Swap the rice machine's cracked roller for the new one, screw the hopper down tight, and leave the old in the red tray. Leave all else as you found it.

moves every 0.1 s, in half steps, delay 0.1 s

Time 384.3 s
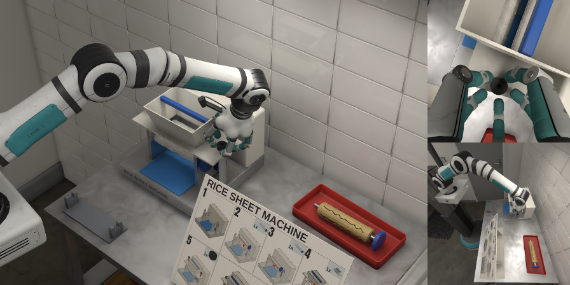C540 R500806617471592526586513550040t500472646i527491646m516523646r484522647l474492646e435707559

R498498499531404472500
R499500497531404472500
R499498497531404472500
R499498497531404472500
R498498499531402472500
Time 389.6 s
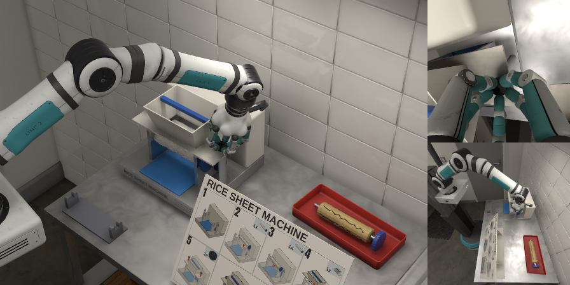C540 R500806617477595521454508412021t500483643i517493644m511515645r489516646l483495646e433704560

R495510504477592520500
R493510503486558514500
hold
hold
hold
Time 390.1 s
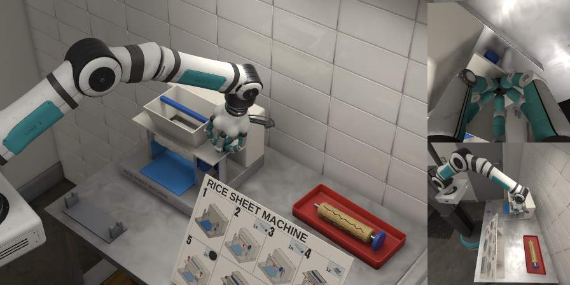C540 R500806618477595522415491448020t500484642i518494644m513517647r491515645l484496645e433704560

Rt500497502i496501498r502495497l505500497
R494510501501496503500t500493503i501500500m498498497r499500499l499498499
R494510501501494503500t500489504i507498502m502504499r495506501l492496501
R494508501504488501500t500488505i509497503m504506500r493508502l490495502
R497502498516458494500t500491504i509497503m504506501r493509503l489495503
R503494492527426489500t500497501i505498501r494508503l494498501
R506486492532412485500i502499500m501501500r498503501
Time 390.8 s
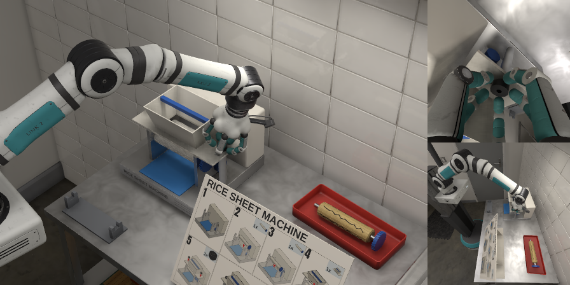C540 R499808618475594523424495435037t500472647i525492646m516522646r485521646l475492646e433705560

R503490492532410481500r500501500
R501494496530408477500r501499500
R499496497529406474500
R498498499531406475500
R499498497532404473500
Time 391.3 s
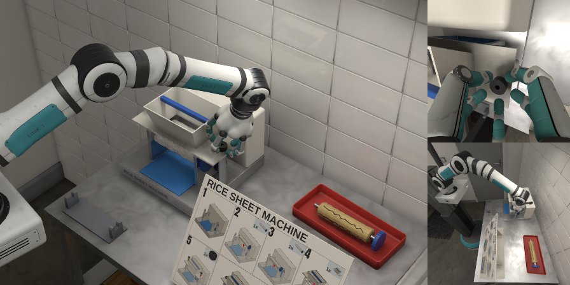C540 R500806617471592526511530405040t500472647i527491646m517523646r484523647l473491646e435707559

R499498497531404472500
R499498497531406472500
R498498499531406472500
R498498499529404474500
R498498499529404474500
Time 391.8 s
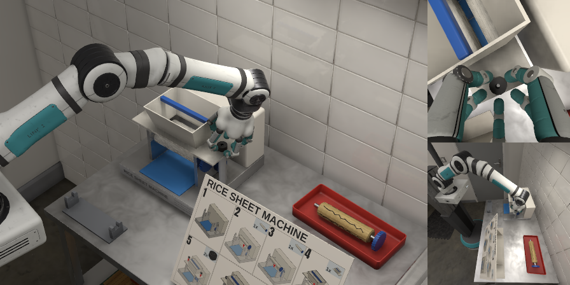C540 R501806617471592526581538455040t500472647i527491646m517523646r484523647l473491646e435707559

R498500496531404472500
R498498496531404472500
R498498499531406472500
R498498499529406474500
R499498497529404474500
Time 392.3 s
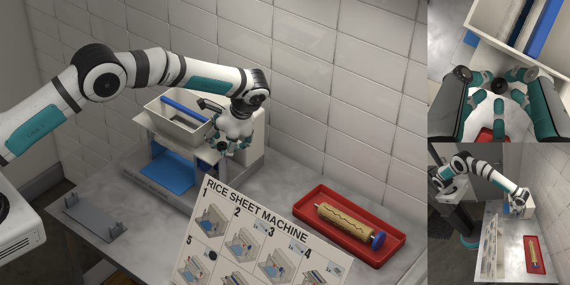C540 R500806617471592526583510555040t500472647i527491646m517523646r484523647l473491646e435707559

R499498497531404472500
R498498499531404472500
R498498499531404472500
R497498498529406474500
R497500498528406473500
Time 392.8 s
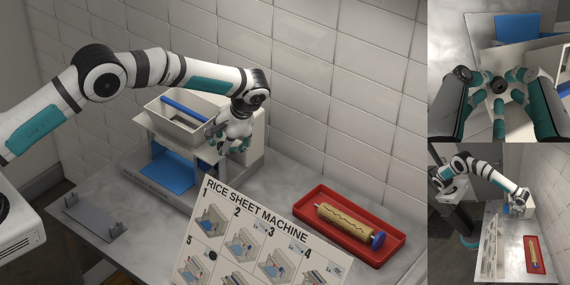C540 R501806617471592526514477596040t500472647i527491646m517523646r484523647l473491646e435707559

R496504499527404470500
R494506501527404470500
R493506503524404471500
R495506504519418475500
R497504501510456485500
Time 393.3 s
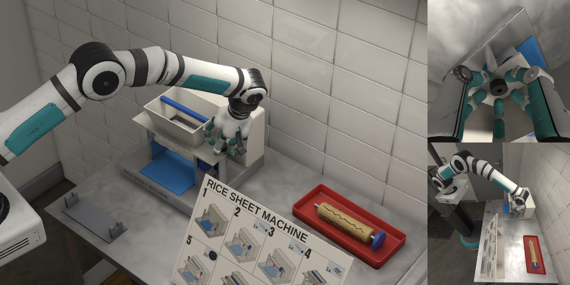C540 R500807618473594523422465552040t500472647i527491646m517523646r484523647l473491646e434706560

R497500498
hold
hold
Rt500503500i498501500m499498500r502497500l502501500
Rt500505500i496502500m497497500r503495500l504501500
Rt500505500m497497500l504501500
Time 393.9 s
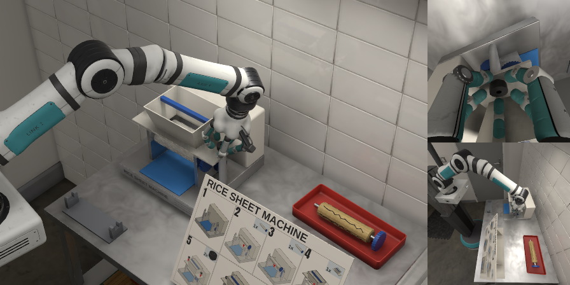C540 R499808618475594523416467542039t500473647i527491646m517522646r484522647l473491646e433705560

Rt500505500i496501500m497496500r503495499l505501500
Rt500500499i496501500m497496500r504495499l505501500
Rt500500499i496501500m497496500r501499499l505501500
Ri496501500m500499500l505502500
Rt500501500i499500499m499498499r502498499l501501499
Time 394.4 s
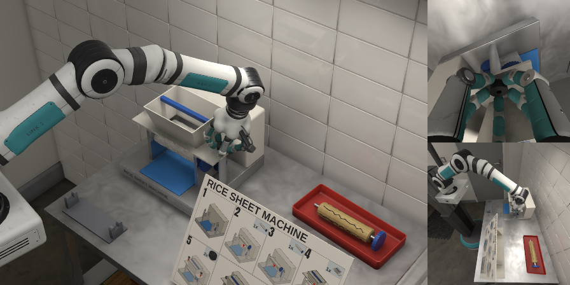C540 R499808618475594523416467542029t500476646i521493647m513518647r487517647l479493647e433705560

Rt500505498i495502497m496495497r505494497l506502497
Rt500508497i490503495m493491495r507490495l510504494
Rt500509496i488504494m492489493r508489493l512504493
Ri489503495
R498498499497514505500i490503495m493490494l511504494
R498498499485550512500r507489494
R498500499476582518500i490504495l511503495
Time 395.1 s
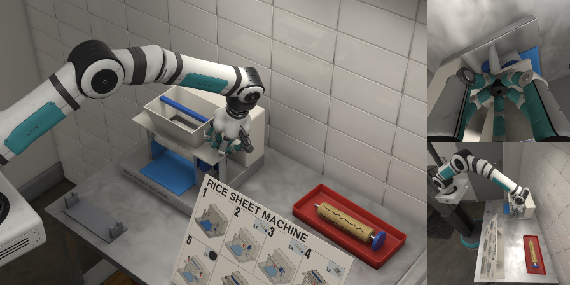C540 R500808618475594522421467551027t500477646i520493646m513517646r489517646l481494646e434705560

R498500499475592519500
R497498498475594519500
R495500497476596522500i489506494m490491494r504489495l509501496
R494500498476598525500t500511495i488506493m489491493r502489495l507500497
R495500497474600524500t500506497i488506493m491491494r505490495l510503495
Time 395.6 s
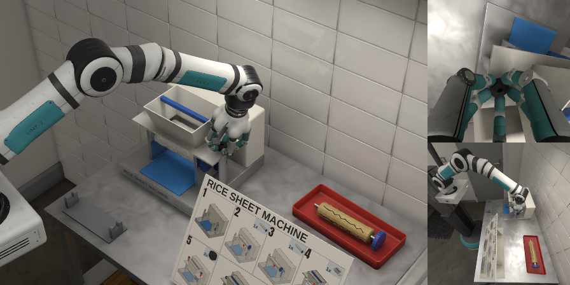C540 R500808618477595521507480598025t500478646i521492647m513516646r490515645l482494645e433705561

R495500497474600524500m492491494
R494500498476600525500t500507497r505492496
R494502498476600525500
R494502498474598524500
R493502500474598524500
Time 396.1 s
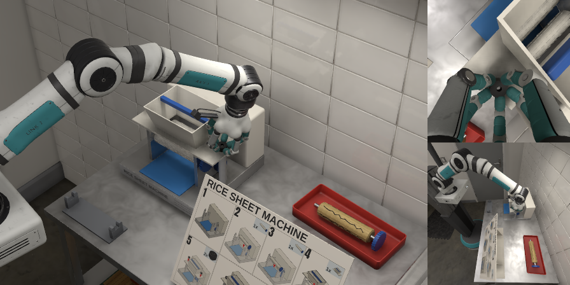C540 R500807618477595521586509551024t500478646i519492646m513515646r492515644l481495646e433704561

R493504500476600525500i491505495m492493495r503492497l512502494
R493504500476600525500i494504497l513501493
R493506500474598524500
R494506501474598524500r504491496l515501492
R492506502474600524500i493505497m493494495l511502494
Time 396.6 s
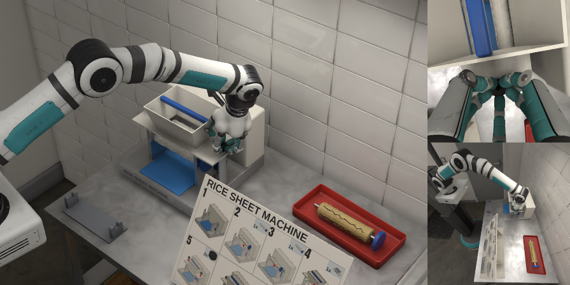C540 R500807618477595521590529466019t500483644i516492644m512513645r491515645l480495646e433704561

R492508502474600524500l512502494
R493508503474598524500
R492510502474598524500
R492510502474600524500
R491510503474600524500r505489494
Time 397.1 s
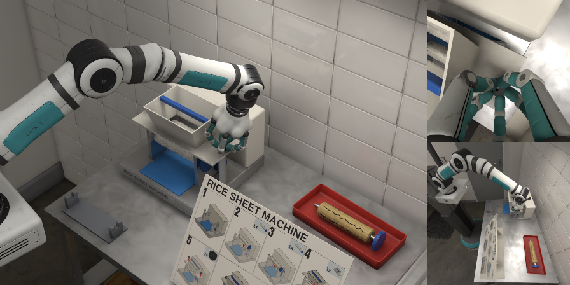C540 R500807617477595522516526405018t500485643i513490642m512512644r491517646l481497645e433705560

R491510503474598524500i497507499
R491510503474598524500
R491510503474600524500t500498501i500506501m496497498r503490495l507499497
R491510503474598524500t500496502i502505502m496498499r502492497l498499502
R492512504481568518500i501505501r502493497l497499502
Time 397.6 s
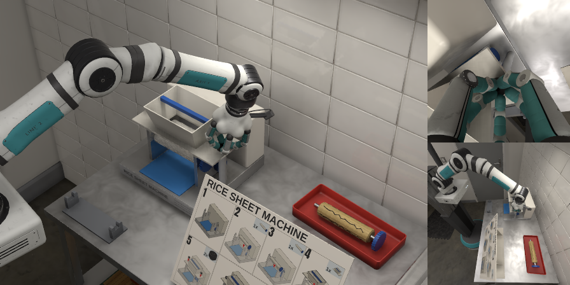C540 R500806617477595522428499431018t500485642i513491643m512513645r492516645l490497641e433704560

R492512504492528509500t500497502i499505500m494497497r502492497l499499501
Rm493496496r503492496l501500499
Rt500497502i497505498m492495495r503491495l502501498
Rt500498502i496505498m492494495r504490495l503501498
Rt500496503i498504499m494496497r502492496l499500500
R491512503502496501500t500491504i505502501m498502499r498499498l492497503
Rt500487505i511500503m502508501r493505500l486495504
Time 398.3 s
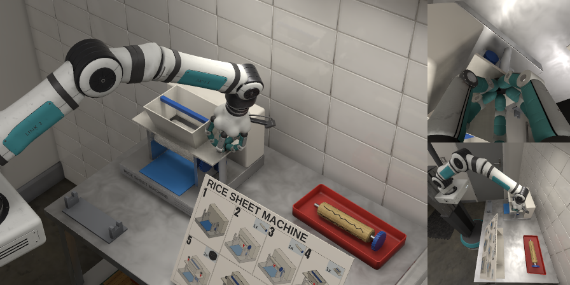C540 R500806617477595521415491448018t500486641i514492643m513514645r491516646l489497642e433704561

R492512502502494501500t500486505i513499504m503509501r492507501l486495504
R496506499511470498500t500485506i511499503m503509502
R504490493524438492500t500494502i505499501m502504501
R505486489531418487500t500499500i503499501
R504490491531412482500
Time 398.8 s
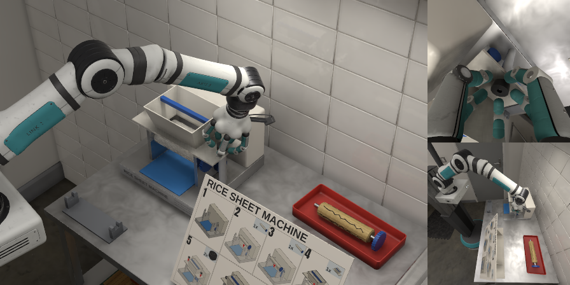C540 R500807618474594524431499428041t500471647i527492646m516523647r484523646l474491646e434706560

R499496497529412478500i499500500m500499500
R497502501524412475500i499500500
R493506503523410472500
R493508503522410471500
R494506501516434480500
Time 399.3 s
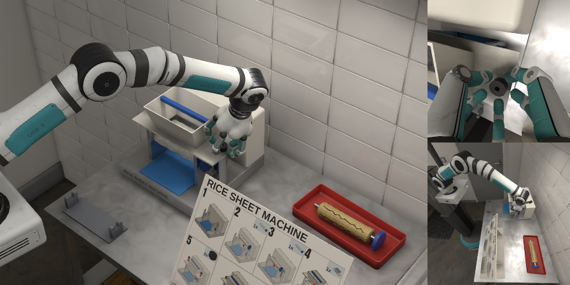C540 R500807618472593524511528405041t500471646i527491647m517523647r483523647l473491646e434706560

R496502499507472490500
R497500498501494498500
hold
hold
Rt500503500i496501500m497497500r502497500l503501500
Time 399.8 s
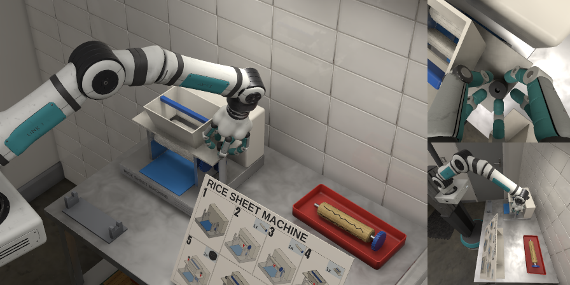C540 R500808618474594523541532415040t500472646i527491647m517522647r483523647l473491646e434706560

Rt500504500i495501500m497496500r503496500l504501500
Rt500504500i495502500m497496500r503496500l504502500
Rt500504500i495502500m500499499r503496500l504502500
Rt500504500i495502500r503496500l504502500
Rt500504500i495502500r503496500l504501500
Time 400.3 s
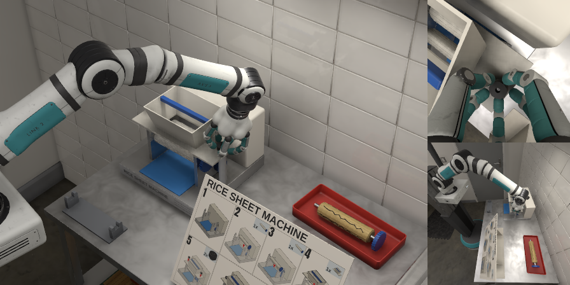C540 R500808618474594523541532414032t500477646i521493647m515521647r487518647l478493647e434706560

Rt500499500i500500499r502498500l500499500
Rt500505497i490503494m493491495r506492494l509502495
Rt500512494i481506489m488484491r511484489l518505490
Rt500517491i475508485m484479486r514480485l523508486
R497498501496512502500r514482486
R494500501489532505500t500510495i483506491m489484491r509487492l515505492
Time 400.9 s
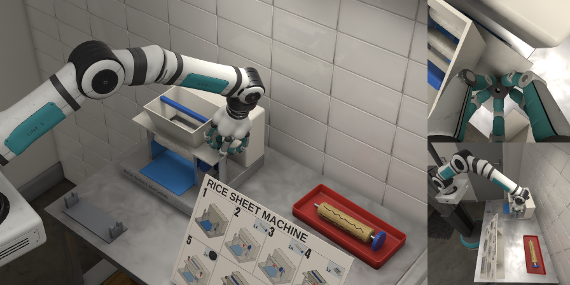C540 R500808618475594522540531414028t500480646i519494646m515521646r488516646l480494646e434706560

R494500501486544507500m488485491
R497500501486548510500t500511494i481507488m485484489r509483489l518503490
R498500499488548511500t500512493i478509486m488487491r509480487l520502489
R498500499488548511500t500514492i476510484m488485489r510477485l522503487
R498500499490536508500i478510486
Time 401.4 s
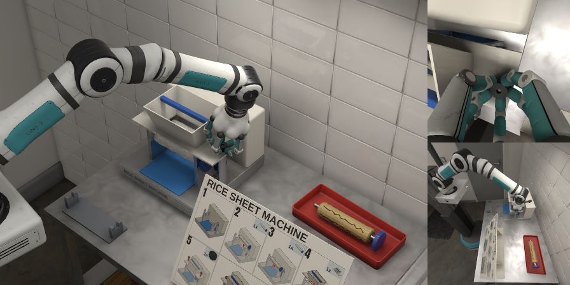C540 R499808618476595521499522402025t500481645i519493646m514516645r490518646l481496645e433705561

R497500498495516504500t500513493l521502488
Rr509476485
hold
Rt500512493i479510487m489485490r510477485l520503488
R497500498501500503500t500506497i490506495m494493496r504488494l510501495
R499498497502498504500t500499500i499500500m499500500r501500500l501500500
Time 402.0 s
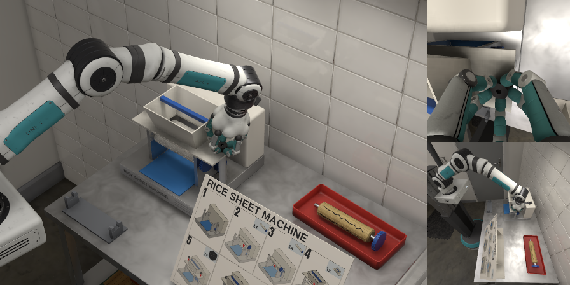C540 R499808618477595521487519403025t500481645i518493646m514516645r490518646l481496645e433705561

R499498497503496502500i501500500m500501500r500501500l499500500
R499498497503496502500r500501500
R499500497508472496500t500500499m500500499r499500499l500500499
R498500499517432482500t500499499i501500499m501501499r499501499l499499499
R496500499518428481500t500496500i503499500m503503500r497503500l496499500
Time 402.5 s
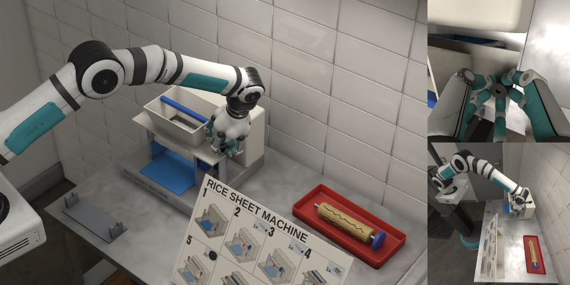C540 R500808618475594522505524403029t500479645i520492646m515518645r489520647l479495646e434706560

R497498498509462489500m503503500r498503500l496499500
Ri502499500l498500500
Rt500499500m501501500
R498498499500500500500t500501500m500499500
Rt500500502i498502501m499502502r500495500l501498501
Rt500502502i497502501m498500502r501494500l503499501
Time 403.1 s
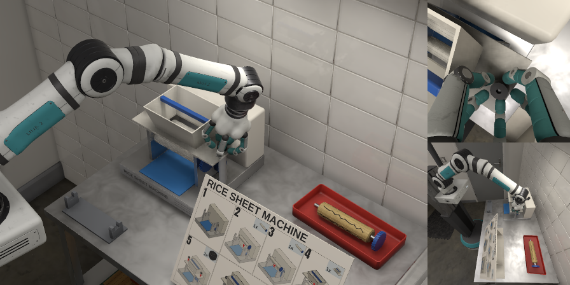C540 R499808618475594522531529410036t500476645i523491646m517521645r487523647l476494646e433705561

Rt500503501m498500502l503499501
Rt500505500i495502500m497498501r503495500l504501500
Rt500505500i494502500m497498501r500499500l505501500
Rt500503500i499500499m497497500l505502500
Ri497501499m499500500r502497499l501500500
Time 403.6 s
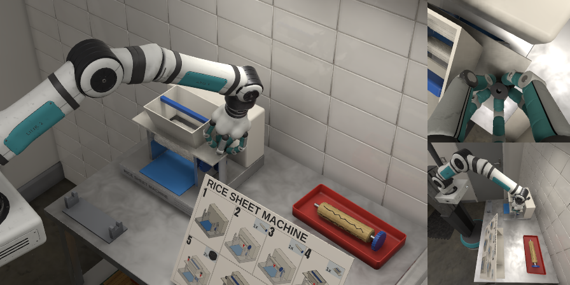C540 R499808618476595522531529410029t500479647i520493648m514519647r487518648l480493647e433705561

Rt500506497i491503495m496494497r507491495l507502496
Rt500511494i484506491m492489493r511485491l513504492
Rt500514492i479507488m489485490r513482488l518506489
R499500497497516505500t500511494i482506491m490488492r511485491l514505492
R499500497487550513500t500509495i484505492m492490494r510487492l512504494
R499500497479578517500m491490494
R499500497476586518500t500511495i484508491m488490493r508484491l515501493
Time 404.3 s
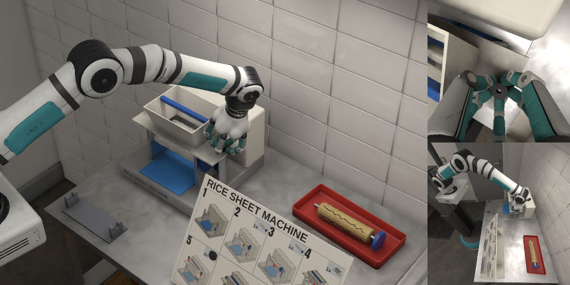C540 R499808618475594522514526404026t500481646i518492647m515516646r489518647l481496646e433705561

R498500496476586518500t500512494i484511490m485490492r508481490l517499491
R498500496478588519500t500513493i484514490m483491491r507480489l519498490
R497500498478588519500i485515490m483493491l520496490
R497498498477588520500i488518491m480495492r503478489l520492491
R497498498482572517500i489520491m479495491r501476488l521490490
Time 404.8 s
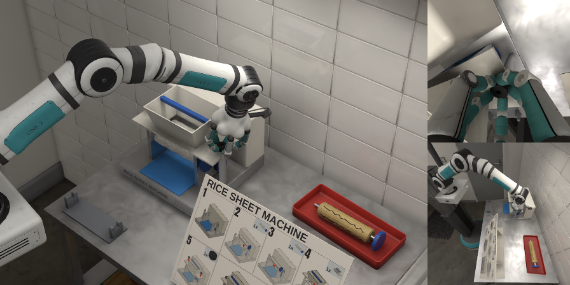C540 R500808618477595521436502423025t500481646i514488645m518513645r494520647l480500645e433705561

R495500497492538509500i491521491r499474488l520490490
Ri491521492m480495491r498473488l521489491
hold
R495498497498502503500m479496491
hold
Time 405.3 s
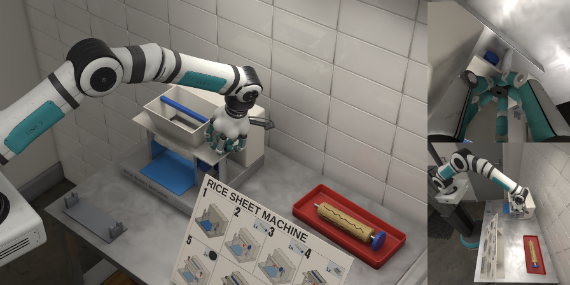C540 R500808618477595522415492447025t500482646i513488645m516514645r494521647l481497646e433704561

hold
R494500498499500502500t500507497i493508496m490496496r504487494l512497495
R494500498501498503500t500501500i499501500m500499500r500499500l501500500
R494500498501498503500t500499500i501500500m501500500r500501500l499500500
R495500497503492499500r499500500
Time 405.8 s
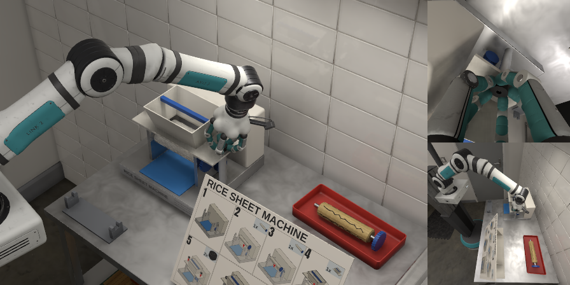C540 R500808618476595522416491446026t500481646i513486645m515515646r494521648l480497646e433705561

R499496494515462496500t500500499i501502499m499501499r499500499
R503490492527430492500t500500499i501502500m500502500r499501500l499499500
R504488493531414487500t500497499i504501500m502504500r497503500l496499500
R502490494529410481500t500493500i510501501m503506501r493504500l494497500
R499496497528410476500i510503501m501506501r493501499l496497500
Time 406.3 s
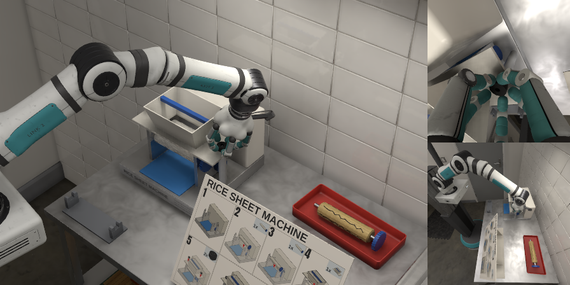C540 R500807617472593525448507415030t500478646i516487645m516517646r492523648l478496646e435707559

R496504499525412473500r494500499l498497500
R493508503523412472500i504503500m499501500r497499499
R493508503521416473500i502502500m499500500
R497504501512444482500r499499500
R498500499
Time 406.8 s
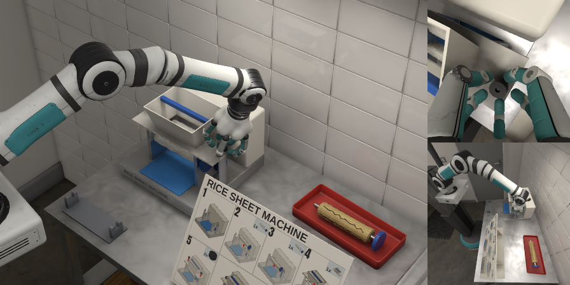C540 R500808618474594523537531413040t500472646i526491646m517522646r484523646l474492646e434706560

hold
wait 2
Rt500501500r500499500
Rt500504500i496501500m497497500r502497500l504501500
hold
Rt500504500m497497500r503497500
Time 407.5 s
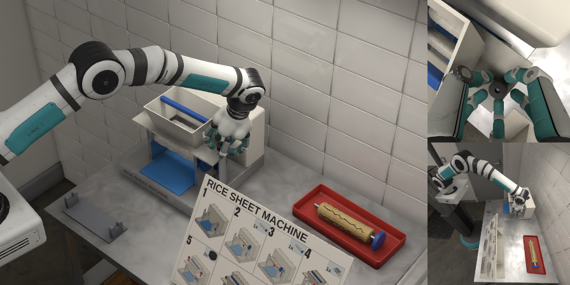C540 R500808618474594522540532414038t500473646i526491646m516522646r484521646l475492646e434706560

Rt500504500i496501500m501500500r503497500l504501500
Rt500504500i496501500m501500500r503496500l504501500
Rt500499500i496502500l500499500
Ri496502500r501498500l499499500
Rt500503499i497501499m498497499r502497499l504501499
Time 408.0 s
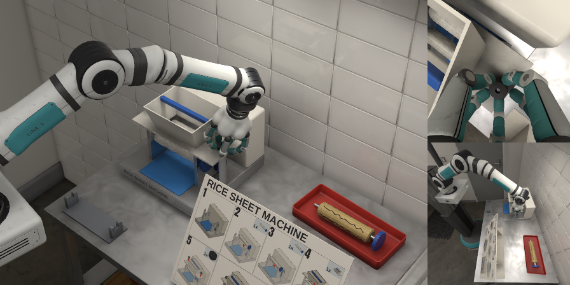C540 R500808618474594522540531414031t500477647i520493647m516521647r488518647l478493647e434706560

Rt500510496i489504494m492490494r507490494l513504494
R497498498500502500500t500514494i484506490m489485491r511485490l519506490
R496498499495518504500
R494500501488536507500m488485491l517505491
R496500499486544507500t500513494i483507490m485484489r510484490l519504490
R496500499487548508500t500514492i481509487m482483487r509481487l521501488
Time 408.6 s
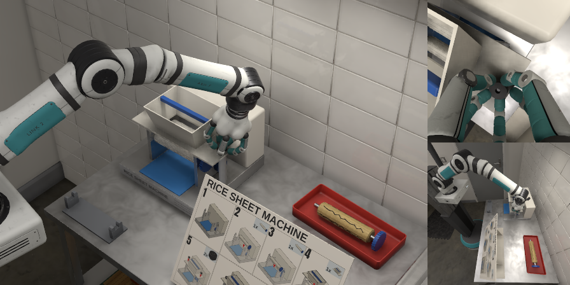C540 R499808618476595521523527407028t500480646i519492646m518518646r491518646l480497646e433705561

R498500499488548511500t500516491i479512485m480483486r508478486l523500487
R498500499489546512500i480515486m478485486r506477487l523498488
R498500499494532508500i481516486m476487486r504476487l524496487
Ri483517487m474489487r502475487l525493487
R496498499499504502500i484519487m473491486l526491486
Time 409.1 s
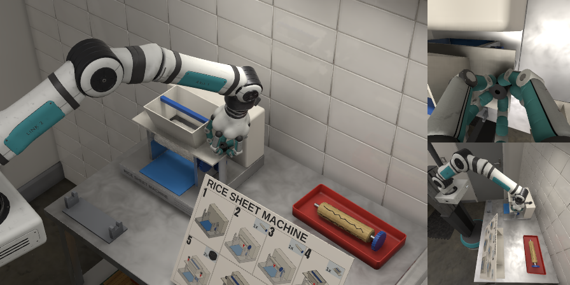C540 R500809618477595521489519402027t500480646i516489645m521514645r495519645l479500646e433705561

Ri485520487r501474487l526490486
R496498499501502503500t501516491i485521487m472492486r500474487l527489486
hold
Rt501513493i487516490m477492489r501478489l523493488
R496498499502502504500t500505498i495505497m493496497r501492497l509499497
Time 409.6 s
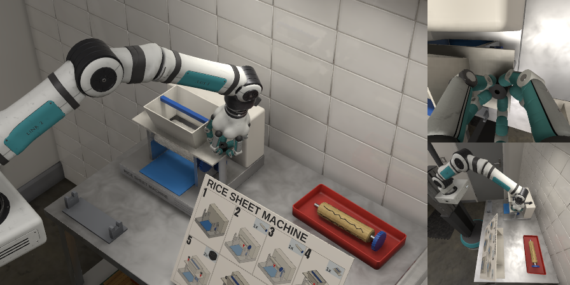C540 R500808618477595520489518402027t500480646i517491645m519515646r494519645l479497646e433705561

R497496498504500505500t500499500i500499500m501500500r500501500l500501500
R499496497504500505500i500499500l499501500
R499496497505496503500m501501500r499500500
R501492496513474499500t500500499i500500499r498500500l499499500
R502490494520448492500t500498499i502500499m502502499r497501499l498498499
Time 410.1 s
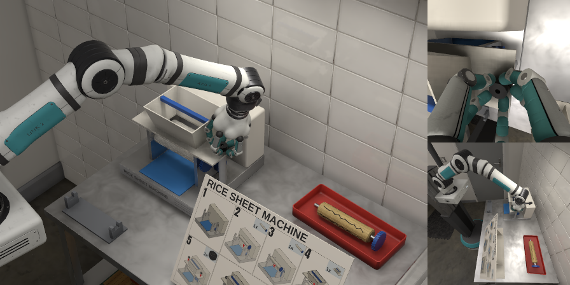C540 R500808618474594522491521403031t500478646i518489646m520516646r495521646l477498647e434706560

R499496497518436483500t500495499i503499499m502503500r497503499l496498499
R494504501515438481500t500496500i504499500m501502500r498503500l497499500
R494504501509460487500i503499500l497499500
R498502499503486495500t500499501i503501501m497502501r495501501l498497501
hold
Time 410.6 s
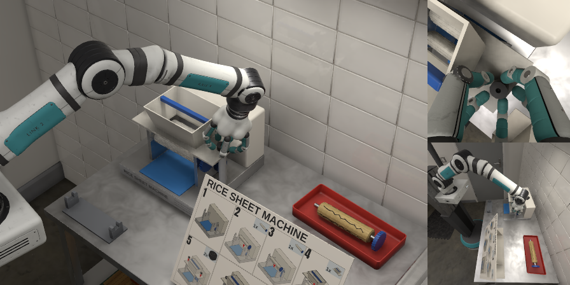C540 R500808618474594523540532414037t500474645i522488645m522518645r492524645l474496646e434706560

R497498498500500500500t500499501r496500501
Ri502502501m496502500r496498501l501498500
R498498499t500504500i498503501m495499500r499495501l505499500
Rt500505500m495498500
Rt500505500i496502500m498499500r502496500l505501500
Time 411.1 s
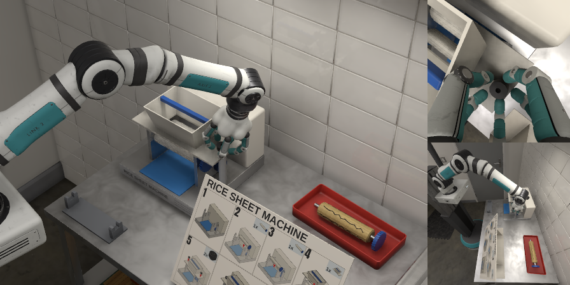C540 R500808618474594523541532414035t500475647i524491647m516521647r486521647l476493646e434706560

Rt500505500i495502500m500501500r503496500l505501500
Rt500501500i495502500r503496500l505501500
Rt500499500i495502500r501498500l500499500
Rt500504498i495502497m496495498r503495497l505501497
Rt500511495i487505492m491487493r508488492l514504492
